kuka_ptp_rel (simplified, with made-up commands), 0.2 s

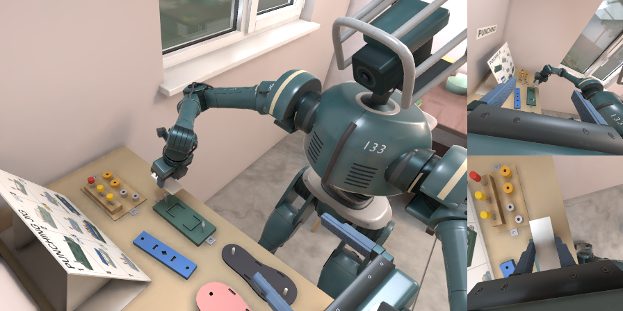R joints 47 64 -47 120 -119 114 127, 388 -365 108, 3 -33 -94, -99 -10 0, 39. L joints 72 31 -25 77 -54 89 -28, 497 123 444, -13 -98 -18, -96 8 27, 110. Torso joints 366. Base. Camera 722 197 782, -56 -51 -66, -73 68 9

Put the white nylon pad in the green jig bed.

R: PTP_REL {A1 7.03, A2 -5.35, A3 -8.70, A4 1.20, A5 1.45, A6 1.57, A7 7.08}
R: GRIP(29.6)
